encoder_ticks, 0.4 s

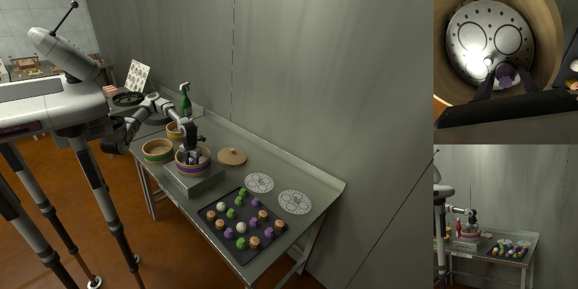R joints -44 98 87 134 82 86 68, 554 -136 121, 0 0 -100, 38 -93 0, 53. Torso joints 683. Base. Camera 155 -977 872, 46 69 -56, 83 -56 -1
1544,3168,3041,3576,2980,3028,2820,53,683,0,0,2048

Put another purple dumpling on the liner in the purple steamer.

1543,3176,3023,3574,2962,3036,2822,53,683,0,0,2048
